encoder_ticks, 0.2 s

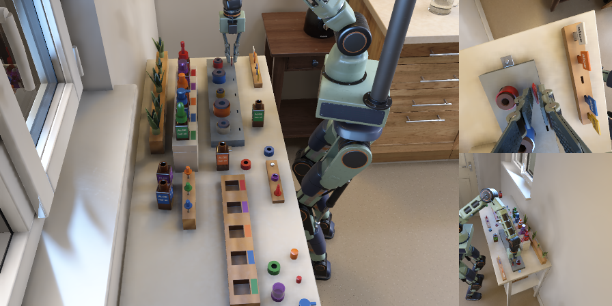R joints -11 42 -43 109 40 45 18, 460 -180 70, 0 0 -100, -96 -29 0, 13. Torso joints 404. Base. Camera 106 1361 1067, 16 -70 -69, -97 -23 0
1926,2528,1557,3289,2507,2563,2255,13,404,0,0,2048

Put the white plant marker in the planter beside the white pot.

1925,2528,1556,3290,2507,2563,2255,13,404,0,0,2048
